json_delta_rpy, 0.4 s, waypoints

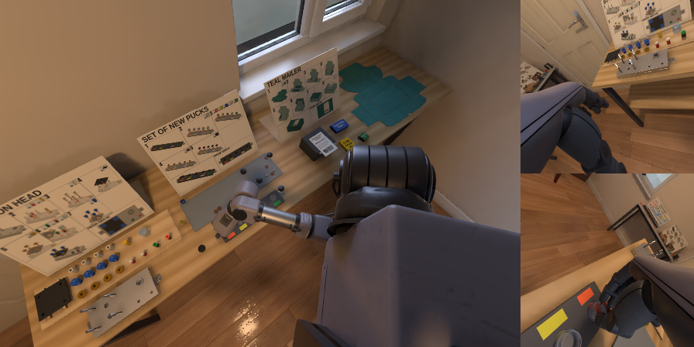R 346 -193 40, 23 -8 -97, 34 94 0, 15, tips 15 31 124, 22 61 125, 5 61 126, -12 42 58, -28 39 53. L 320 310 187, 0 0 -100, -100 0 0, 96, tips 15 12 123, 26 -105 124, 5 -106 125, -16 -106 122, -40 -102 103. Base. Camera 176 -61 865, 11 -43 -89, -97 -25 0

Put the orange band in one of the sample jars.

{"right": {"position": {"x": -1.0, "y": 0.0, "z": -3.9}, "rotation": {"roll": 3.1, "pitch": 7.9, "yaw": 0.2}, "grip": 0.00, "thumb": {"thumb_x": 0.7, "thumb_y": 7.5, "thumb_z": -2.0}, "index": {"index_x": 0.0, "index_y": -2.9, "index_z": -0.4}, "middle": {"middle_x": 0.0, "middle_y": -5.4, "middle_z": -2.4}, "ring": {"ring_x": 0.1, "ring_y": 0.0, "ring_z": -0.1}, "little": {"little_x": 0.2, "little_y": 0.1, "little_z": -0.1}}, "left": {"position": {"x": -0.1, "y": 0.3, "z": -0.2}, "thumb": {"thumb_x": 0.0, "thumb_y": -0.1, "thumb_z": 0.0}}, "base": {"forward": -0.1, "left": 0.0, "turn_left": 0.0}}
